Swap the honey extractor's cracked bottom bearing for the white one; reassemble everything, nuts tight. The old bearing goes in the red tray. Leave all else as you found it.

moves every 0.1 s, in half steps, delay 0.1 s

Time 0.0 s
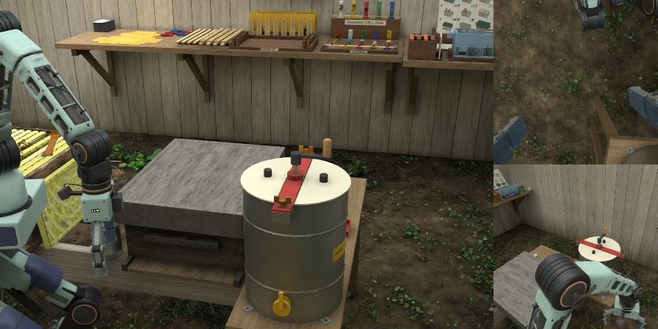C524 R408682536500600499492501600138e351557574

hold
R500496500
R500486500e500486500
R500474500e501472498
R500462500e500462500
R500452500e496458503
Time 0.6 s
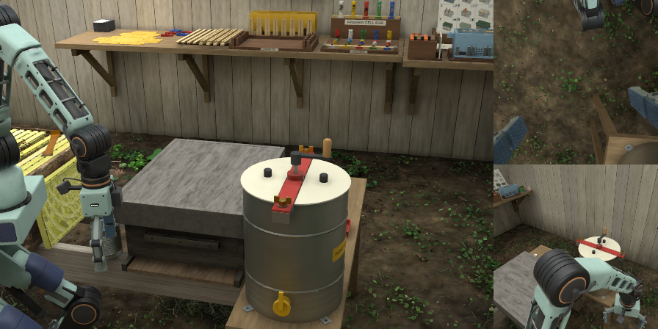C524 R408677536500600499492501600138e351552574

R500448500e495456504
R500454500e499458502
R500460500e500458500
R500460500e501460498
R500460500e500460500
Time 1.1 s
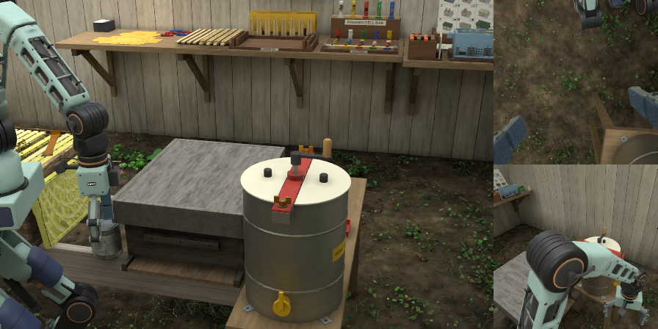C524 R408664536500600499492501600138e350541575

R500460500e500460500
R500460500e500460500
R500462500e501460498
R500462500e503460499
R500462500e503460499
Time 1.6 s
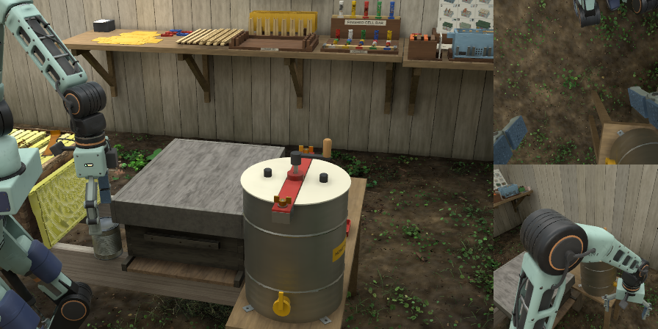C524 R408653536500600499492501600138e350529575

R500460500e501460498
R500464500e504460497
R500476500e507466495
R500490500
hold
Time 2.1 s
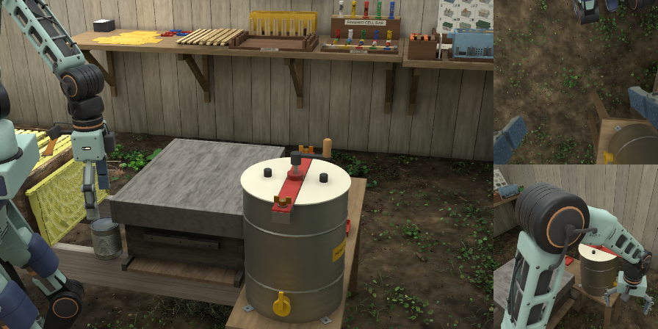C524 R408646536500600499492501600138e351520574

hold
hold
hold
R503478508
R505456516502498501500
